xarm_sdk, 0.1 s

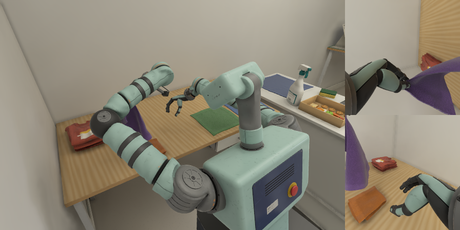R 590 -26 962, -13 56 -82, 97 24 0, 46, tips 13 10 104, 18 68 105, 3 69 105. L 599 186 1122, 20 73 -66, -98 18 -10, 0, tips 13 -31 105, 17 -43 105, 4 -40 106. Base. Camera -162 439 1523, 71 -44 -55, -55 -83 -4
right.set_servo_cartesian([589.5, -26.4, 961.8, 179.8, -34.8, 103.9])
right.set_gripper_position(487)
right.move_thumb(12.5, 9.8, 103.9)
right.move_index(17.7, 68.5, 105.2)
right.move_middle(3.4, 68.6, 104.9)
left.set_servo_cartesian([598.6, 185.6, 1121.7, -171.3, 48.4, -93.6])
left.set_gripper_position(0)
left.move_thumb(13.2, -31.1, 104.8)
left.move_index(17.5, -42.7, 105.5)
left.move_middle(3.6, -39.7, 105.8)
base.move(0.0, 0.0, 0.0)

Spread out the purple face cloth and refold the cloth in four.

right.set_servo_cartesian([589.7, -26.4, 962.4, 179.8, -34.8, 103.9])
right.set_gripper_position(490)
right.move_thumb(12.6, 9.5, 103.9)
right.move_index(17.7, 68.7, 105.2)
right.move_middle(3.4, 68.8, 104.9)
left.set_servo_cartesian([599.3, 190.1, 1121.7, -174.0, 53.4, -95.3])
left.move_thumb(17.6, -66.2, 84.8)
left.move_index(15.6, -19.7, 92.4)
left.move_middle(4.6, -27.2, 97.8)
